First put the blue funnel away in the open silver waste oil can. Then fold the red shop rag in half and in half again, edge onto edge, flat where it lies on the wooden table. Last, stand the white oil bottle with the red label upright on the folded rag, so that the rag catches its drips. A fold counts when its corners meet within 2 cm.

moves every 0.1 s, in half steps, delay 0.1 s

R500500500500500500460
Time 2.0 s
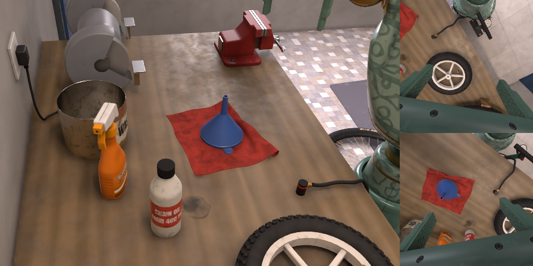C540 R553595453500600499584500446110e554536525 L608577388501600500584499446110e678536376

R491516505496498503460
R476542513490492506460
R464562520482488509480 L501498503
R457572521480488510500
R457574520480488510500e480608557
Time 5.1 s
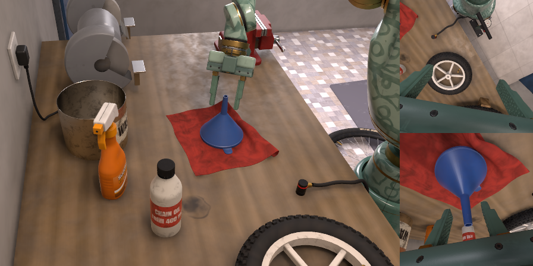C540 R522657459487587452597500474050e548576547 L608577388501600500584499446110e678536376

hold
R500500500500500500496
R502498501500500500496
R502498501500500500496
R500498500500500500496
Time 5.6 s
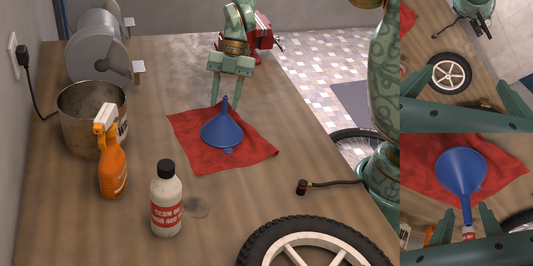C540 R522657459487587452597500474040e548576547 L608577388501600500584499446110e678536376

R500500500500500500496
R500500500500500500496
R502500501500500500496
R502498501499500502496
R500498500500500500496
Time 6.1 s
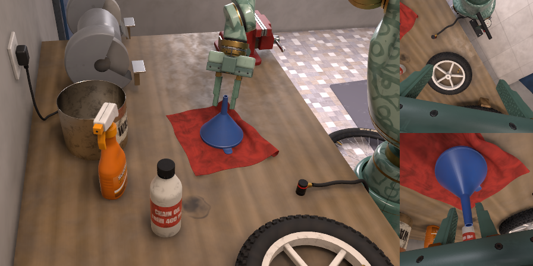C540 R522657459487587452597500474030e548576547 L608577388501600500584499446110e678536376

R500498500500500500496
R500500500500500500496
R502500501500500500496
R502500501500500500496
R500498500500500500496
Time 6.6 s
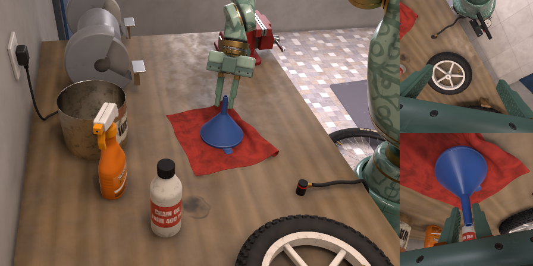C540 R522657459487587452597500474020e548576547 L608577388501600500584499446110e678536376

R500498500500500500496
R500500500500500500496
hold
R502498501500500500496
hold
R499476502500500500505
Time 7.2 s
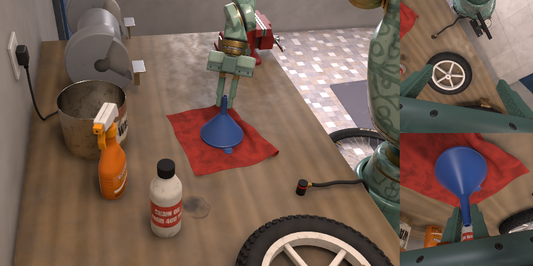C540 R522657459487587452597500474017e548576547 L608577388501600500584499446110e678536376

R497446501
R485422499
R467412495e513492510
R451410492e503502504
R442410492e492508494
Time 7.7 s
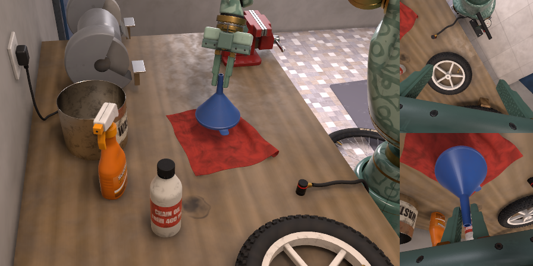C540 R515637458487587452597500474017e552573549 L608577388501600500584499446110e678536376

R433418492499508502500
R425428491499516502500
R416442491500524500500
R409460490500532500500
R411480491501536503500
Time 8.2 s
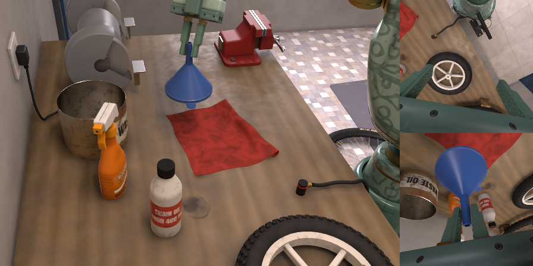C540 R494619456480587455591499458017e544576542 L608577388501600500584499446110e678536376

R417492494501538503500
R421498494499538502500
R423502494499538502500
R425502495501538503500
R425502495501538503500
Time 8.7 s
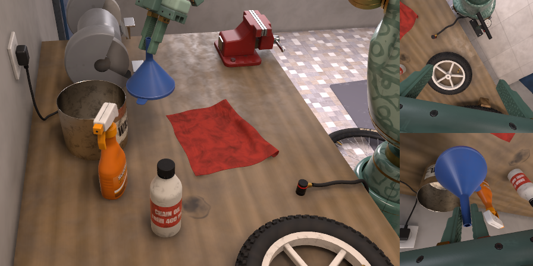C540 R472618455466587464571499429017e535585530 L608577388501600500584499446110e678536376

R426502494500538504500
R426502494500538504500
R425502495501538503500
R425500495501538503500
R429500495500538504500
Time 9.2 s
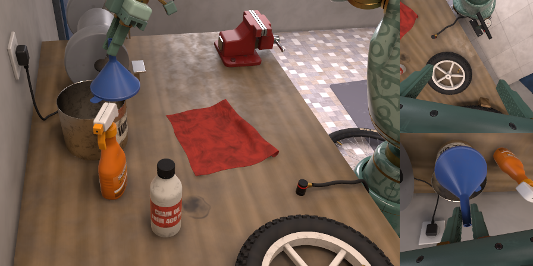C540 R452619454456587479542499409017e528593510 L608577388501600500584499446110e678536376

R436498496500534504500
R457498497501524503500
R481498498
R495496502
hold
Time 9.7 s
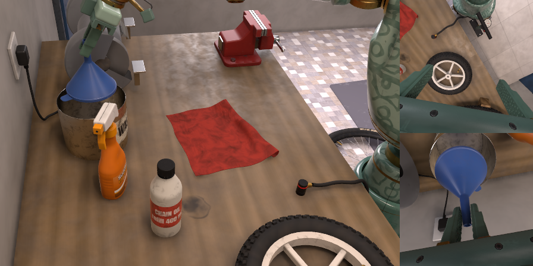C540 R442619453452587487525500403017e527593498 L608577388501600500584499446110e678536376

hold
hold
R508524497
R513552495
R511568496e504518524
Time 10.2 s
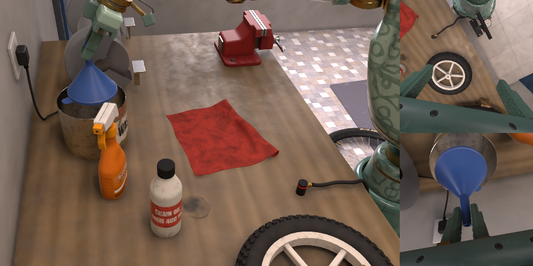C540 R443625453452587487525500403017e527595500 L608577388501600500584499446110e678536376

R504576500
R503580499
R503580499
R502576501
R502570501
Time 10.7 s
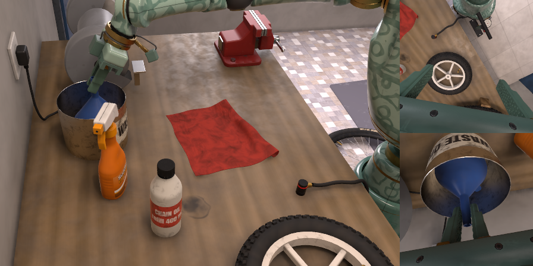C540 R444647453452587487525500403017e529602503 L608577388501600500584499446110e678536376

R502556501
R500540500
R502520501
R502504501
hold
